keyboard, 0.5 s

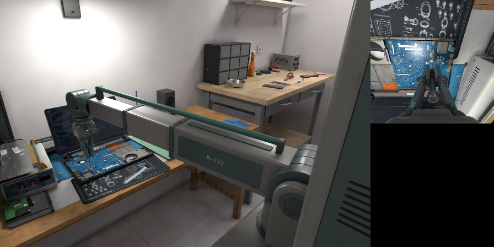R -390 486 846, 3 100 -4, -68 -1 -73, 10. Base. Camera 576, 0 38 92, 100 -1 0

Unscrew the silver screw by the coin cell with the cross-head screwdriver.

> a4 s1 e57 x9
